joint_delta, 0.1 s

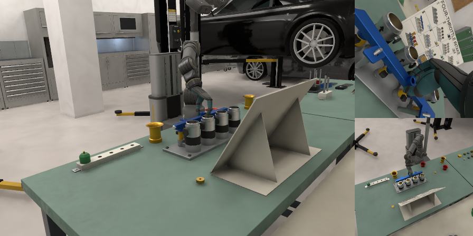R joints 65 1 13 107 33 42 -77, 380 -304 111, 1 -24 -97, 100 1 1, 26, tips 13 18 104, 18 57 106, 4 58 106. Torso joints 430. Base. Camera 1090 -1161 419, -68 68 -28, 71 70 -4

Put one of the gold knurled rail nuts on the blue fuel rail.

R498492497468481534529507t500499500i500505500m500505500 B500500500
